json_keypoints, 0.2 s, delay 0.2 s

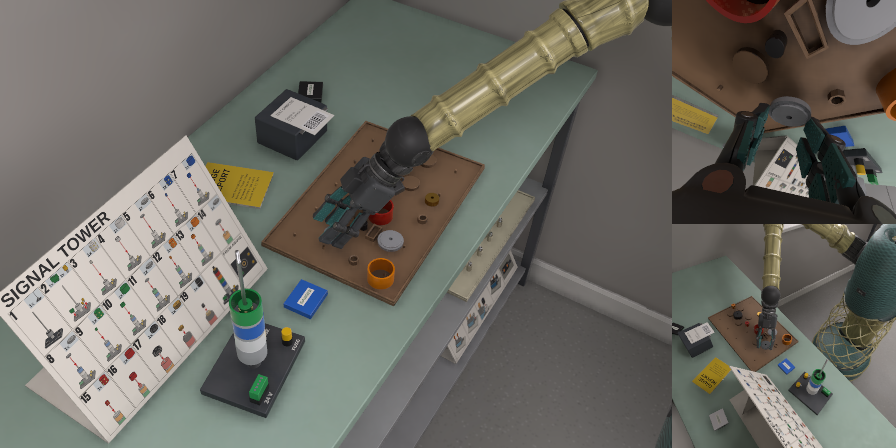R 843 -47 62, 42 44 -79, -71 71 1, 47. Base. Camera 307 757 1122, 37 -57 -74, -84 -54 0
{"arm": {"points": [792.3, -99.2, 157.0, 867.0, -70.6, 61.5, 819.6, -23.2, 62.0]}, "base": [0.0, 0.0, 0.000]}

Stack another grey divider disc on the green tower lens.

{"arm": {"points": [787.0, -55.7, 240.1, 861.6, -32.5, 144.3, 824.6, 13.3, 144.7]}, "base": [0.0, 0.1, 0.000]}
